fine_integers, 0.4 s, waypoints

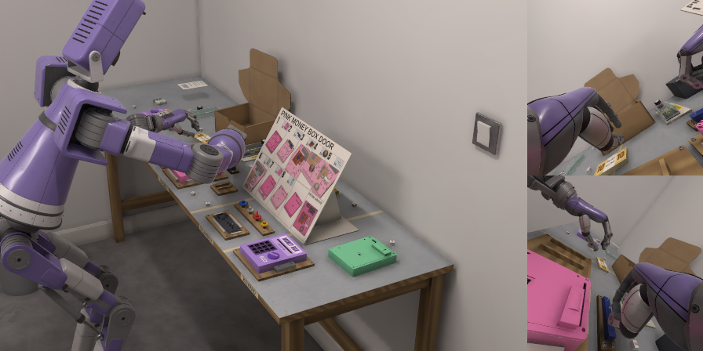R 584 97 53, 16 35 -92, 27 88 38, 0, tips 17 40 106, 19 53 108, 7 44 69, -10 41 61. L 536 281 90, 71 6 -71, -70 -6 -71, 11, tips 15 -34 125, 21 -60 125, 1 -61 127, -13 -60 122. Base. Camera -345 -2072 1122, 40 81 -44, 90 -45 0
58360,9654,5268,4595,29494,5746,0,1740,3977,10629,1922,5285,10835,671,4371,6937,-978,4070,6136,53568,28144,8979,-18256,16710,-6969,1149,1488,-3420,12463,2085,-5994,12503,110,-6144,12662,-1252,-6012,12171,0,0,0

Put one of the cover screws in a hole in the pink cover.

60223,7735,3706,7429,28419,6988,16,1825,4161,10577,1970,5087,10677,667,4368,6991,-981,4070,6177,53559,28133,8990,-18260,16702,-6967,1194,1497,-3418,12467,2083,-5996,12501,86,-6123,12664,-1238,-6004,12166,-1,-4,0
